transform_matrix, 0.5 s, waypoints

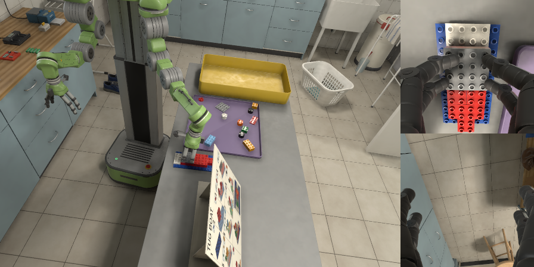R 425 -169 108, 0 0 -100, 0 100 0, 126, tips 18 -74 147, 18 74 147, -18 74 147, -18 -74 147. L 489 498 46, 4 -14 -99, -99 -15 -2, 27, tips 18 26 146, 18 -18 144, -18 -33 146, -18 32 145. Base. Camera 1300 673 1044, -69 -11 -71, -24 97 8
right matrix: -1.000 0.000 0.001 0.425 0.000 1.000 0.002 -0.169 -0.001 0.002 -1.000 0.108; gripper: 0.126; thumb: 0.018 -0.074 0.147; index: 0.018 0.074 0.147; middle: -0.018 0.074 0.147; ring: -0.018 -0.074 0.147
left matrix: 0.143 -0.989 0.037 0.489 -0.979 -0.147 -0.142 0.498 0.146 -0.015 -0.989 0.046; gripper: 0.027; thumb: 0.018 0.026 0.146; index: 0.018 -0.018 0.144; middle: -0.018 -0.033 0.146; ring: -0.018 0.032 0.145
base: 0.000 0.000 0.000

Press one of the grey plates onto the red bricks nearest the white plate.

right matrix: -1.000 0.000 -0.003 0.428 0.000 1.000 0.000 -0.166 0.003 0.000 -1.000 0.107
left matrix: 0.145 -0.989 0.035 0.489 -0.972 -0.149 -0.181 0.498 0.184 -0.008 -0.983 0.046; gripper: 0.040; thumb: 0.019 0.028 0.146; index: 0.018 -0.028 0.146; middle: -0.018 -0.028 0.146; ring: -0.018 0.028 0.147
